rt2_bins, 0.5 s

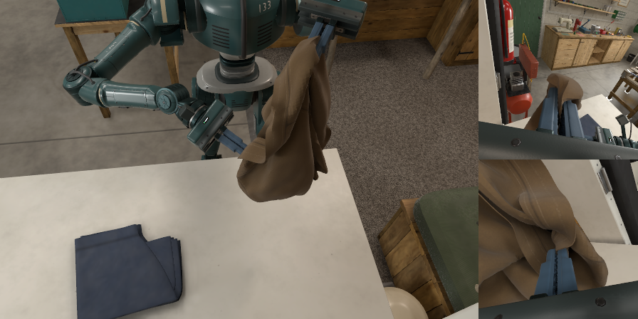R 555 -48 449, 66 72 -21, 64 -68 -36, 2. L 536 68 685, 81 -53 -27, -55 -84 -1, 4. Base. Camera 1025 -118 1086, -57 7 -82, 12 99 0

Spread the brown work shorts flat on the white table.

0 129 108 147 86 141 112 255 127 133 123 127 129 107 241 128 128 128
